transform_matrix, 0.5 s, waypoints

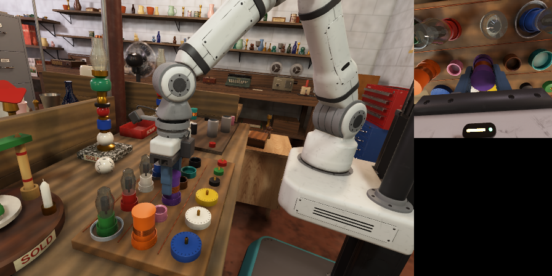R 395 392 70, -1 0 -100, 18 -98 0, 38. Camera 167 747 340, 37 -86 -35, -90 -42 9
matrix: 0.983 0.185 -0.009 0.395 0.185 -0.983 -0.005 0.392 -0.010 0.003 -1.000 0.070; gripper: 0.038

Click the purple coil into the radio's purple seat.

matrix: 0.983 0.185 -0.005 0.395 0.185 -0.983 -0.001 0.391 -0.005 0.000 -1.000 0.052; gripper: 0.001
